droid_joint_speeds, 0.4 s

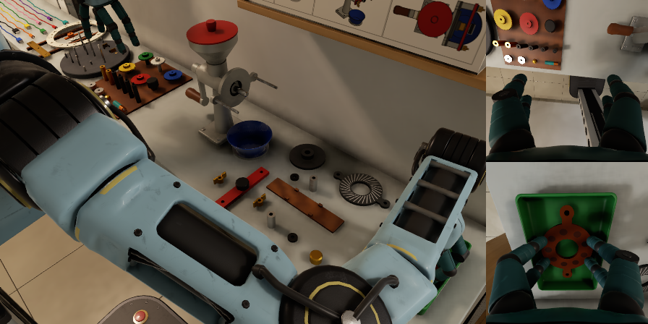R joints 9 65 -12 87 -115 86 99, 422 -496 23, 0 0 -100, 11 99 0, 56, tips 19 -36 131, 19 36 131, -19 36 131, -19 -36 131. L joints 90 65 -80 118 95 -99 142, 417 252 223, 0 0 -100, 0 -100 0, 112, tips 19 66 131, 19 -66 131, -19 -66 131, -19 66 131. Torso joints 703. Base. Camera -2 -539 595, 52 51 -69, 64 -76 -8

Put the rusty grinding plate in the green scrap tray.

[0.00, 0.00, 0.00, 0.00, 0.00, 0.00, 0.00, 0.40, 0.002, -0.044, 0.005, 0.000, 0.060, 0.010, 0.000, 0.061, 0.010, 0.000, -0.062, 0.010, 0.00, 0.00, 0.00, 0.00, 0.00, 0.00, 0.00, 0.00, 0.000, 0.000, 0.000, 0.000, 0.000, 0.000, 0.000, 0.000, 0.000, 0.000, 0.000, 0.000, 0.000, 0.000, 0.000, 0.000]
